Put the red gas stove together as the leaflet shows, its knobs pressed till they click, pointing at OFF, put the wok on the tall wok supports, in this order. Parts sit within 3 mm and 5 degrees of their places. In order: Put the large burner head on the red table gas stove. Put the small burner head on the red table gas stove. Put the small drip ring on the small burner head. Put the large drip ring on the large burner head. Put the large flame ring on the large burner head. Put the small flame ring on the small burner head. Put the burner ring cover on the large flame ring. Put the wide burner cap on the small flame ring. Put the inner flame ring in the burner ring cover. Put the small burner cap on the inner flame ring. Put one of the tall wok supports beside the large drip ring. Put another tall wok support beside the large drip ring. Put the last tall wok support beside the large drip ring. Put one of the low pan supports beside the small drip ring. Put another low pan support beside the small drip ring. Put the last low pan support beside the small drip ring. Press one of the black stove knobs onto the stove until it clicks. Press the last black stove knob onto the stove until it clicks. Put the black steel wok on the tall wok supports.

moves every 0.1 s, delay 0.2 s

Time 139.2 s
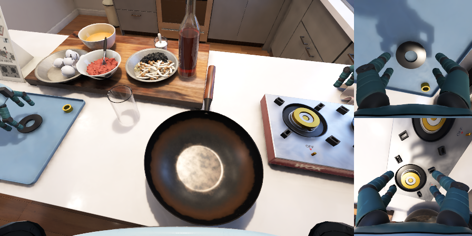C555 R623583330501600501511501401074t519455631i519545631m481545631r481455631e626543254 L362617337500600500487500599088t519552631i519448631m481448631r481552631e378556262 E500555

R429499516501517502500
R430500515501512502500
R430500515500507502500
R430500516500504502500
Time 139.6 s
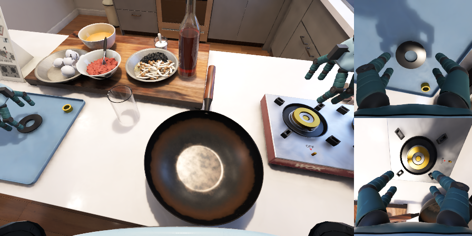C555 R601582335501600502490502401074t519455631i519545631m481545631r481455631e624538261 L362617337500600500487500599088t519552631i519448631m481448631r481552631e378556262 E500555

R430500516
R429501516500502501500e469483539
R429501516500502501500e465484539
R429501516500502501500e462486538
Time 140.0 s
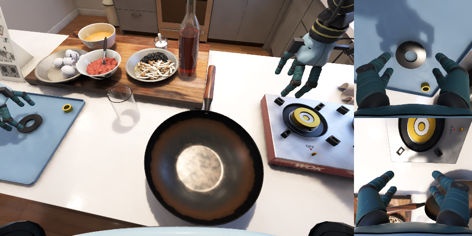C555 R579582341500600501485501401074t519455631i519545631m481545631r481455631e617533271 L362617337500600500487500599088t519552631i519448631m481448631r481552631e378556262 E500555

R430500516500502502500e459489537
R434500515500502502500e458491534
R440501513501502502500
R451501510501502501500
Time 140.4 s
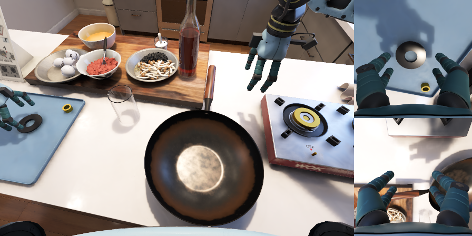C555 R555582347500600501482501402074t519455631i519545631m481545631r481455631e603527286 L362617337500600500487500599088t519552631i519448631m481448631r481552631e378556261 E500555

R463501507
R478500504
hold
hold
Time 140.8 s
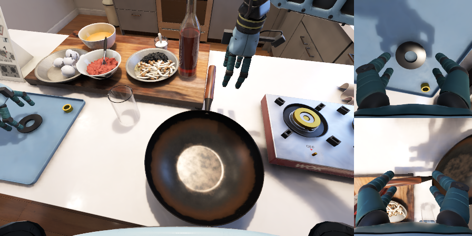C555 R542582350500600501480501402074t519455631i519545631m481545631r481455631e595526292 L362617337500600500487500599088t519552631i519448631m481448631r481552631e378556261 E500555

R500500499
hold
hold
hold
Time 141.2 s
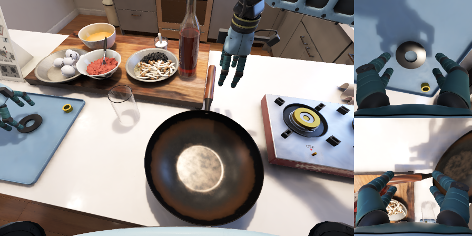C555 R540582351499600501480501402074t519455631i519545631m481545631r481455631e593526293 L362617337500600500487500599088t519552631i519448631m481448631r481552631e378556261 E500555

hold
R503500499 L503499499
hold
hold
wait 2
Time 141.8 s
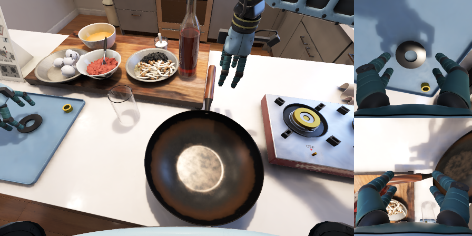C555 R540582351499600501480501402074t519455631i519545631m481545631r481455631e593526293 L363617337500600500487500599088t519552631i519448631m481448631r481552631e378556261 E500555

L501503498
L502508497
L502514495
L502518495
L502520495
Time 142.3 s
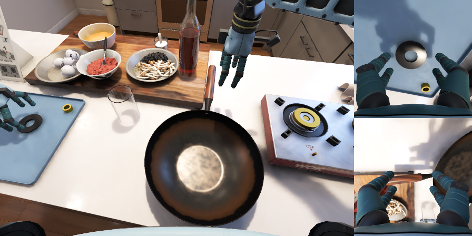C555 R540582351499600501480501402074t519455631i519545631m481545631r481455631e593526293 L363618337500600500487500599088t519552631i519448631m481448631r481552631e378556261 E500555

L501519497
L501516498
L501511499500500500500
hold
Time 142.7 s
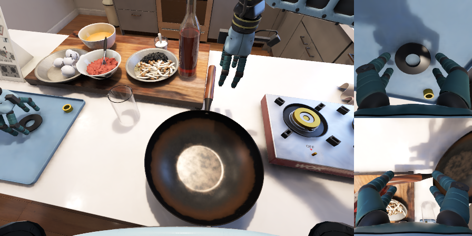C555 R540582351499600501480501402074t519455631i519545631m481545631r481455631e593526293 L363625336500600500487500599088t519552631i519448631m481448631r481552631e378558261 E500555

hold
hold
L501500499t500495500i500505500m500504500r500496500
hold
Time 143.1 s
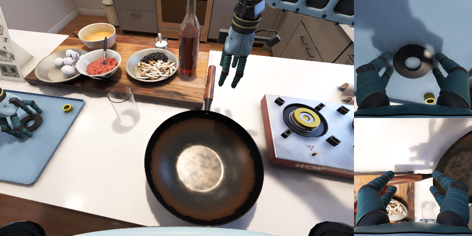C555 R540582351499600501480501402074t519455631i519545631m481545631r481455631e593526293 L363627336500600500487500599088t519552631i519448631m481448631r481553631e378558261 E500555

Lt500495500m500504500
Lt500495500i500505500m500505500r500496500
Lt500495500i500505500m500505500r500495500
Lt500495500i500505500m500505500
Lt500494500i500505500m500505500r500495500
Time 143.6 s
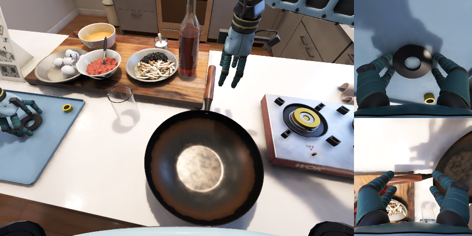C555 R540582351499600501480501402074t519455631i519545631m481545631r481455631e593526293 L363627336500600500487500599078t519547631i519453631m481452631r481550631e378558261 E500555

Lt500494500i500501500m500505500r500495500
Lt500499500m500505500r500495500
Lm500505500r500495500
Lm500501500r500495500
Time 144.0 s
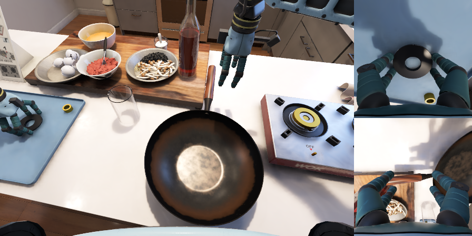C555 R540582351499600501480501402074t519455631i519545631m481545631r481455631e593526293 L363627336500600500487500599073t519543631i519455631m481455631r481546631e378558261 E500555

Lr500494500
hold
Lt500493500i500510500m500510500r500490500
Lt500481498i500529496m500529496r500472496
Lt500469494i500546488m500546488r500456488
Lt500467493i500549486m500549485r500452485
hold
Lt499469493
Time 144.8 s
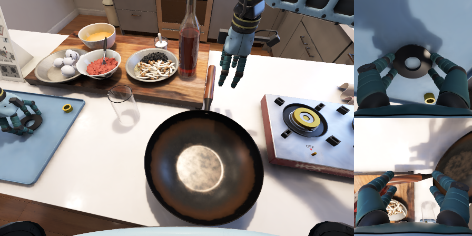C555 R540582351499600501480501402074t519455631i519545631m481545631r481455631e593526293 L363627336500600500487500599067t519540630i519457631m481458631r481541631e378558261 E500555

Lr500454485
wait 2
L501490499
L502479499
L504463499500498500500
L508452498500497500500
L517443499500496500500
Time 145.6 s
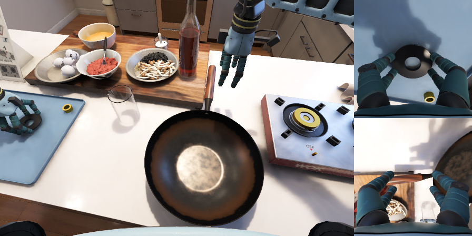C555 R540582351499600501480501402074t519455631i519545631m481545631r481455631e593526293 L363624335500600500487500599066t520540630i519458631m481458631r481541631e378557260 E500555

L525440499500496500500
L535442500500496500500
L543447500499496500500
L551454501499495500500e502491509
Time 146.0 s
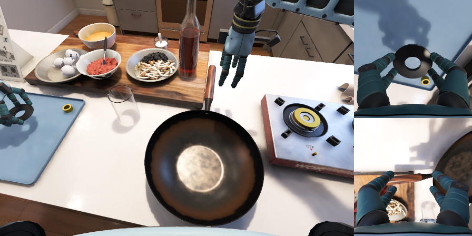C555 R540582351499600501480501402074t519455631i519545631m481545631r481455631e593526293 L368607336500600501483499599066t520540630i519458631m481458631r481541631e377553259 E500555

L557459501499495500500e503492512
L562466501500495499500e505494515
L565471501500496499500e507496519
L567476501500496499500e509498521
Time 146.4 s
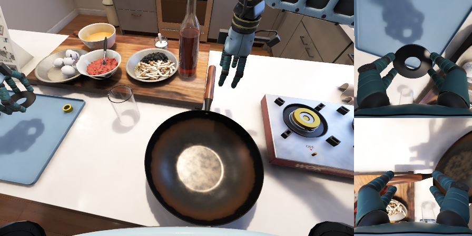C555 R540582351499600501480501402074t519455631i519545631m481545631r481455631e593526293 L384593336499600500478499597066t520540630i519458631m481458631r481541631e378551261 E500555

L569480501e512497525
L570485500e513497527
L570488500500499499500
L571490500
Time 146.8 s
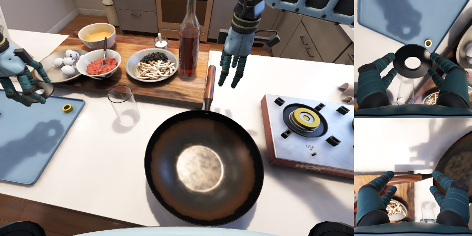C555 R540582351499600501480501402074t519455631i519545631m481545631r481455631e593526293 L401586337500600501474499597066t520540630i519458631m481458631r481541631e379550265 E500555

L569492500501499498500i501547486m501547485r501454485
L565494500i501547485m501547484r501454485
L558496500i501548486m501547485r501454485
L548498500i501548486m501547485r501454485
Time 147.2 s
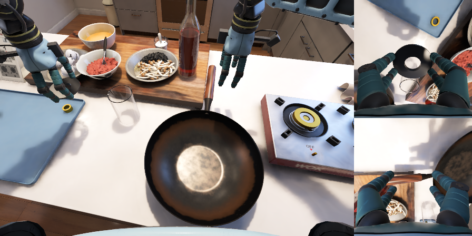C555 R540582351499600501480501402074t519455631i519545631m481545631r481455631e593526293 L423583337500600501473499596066t520540630i519458631m481458631r481541631e384550274 E500555

L538499500i501547485m501547484r501454485
L525499499i501547485m501547484r501454485
Li502547485m502547484r502454485
Li502547486m502547485r502454485
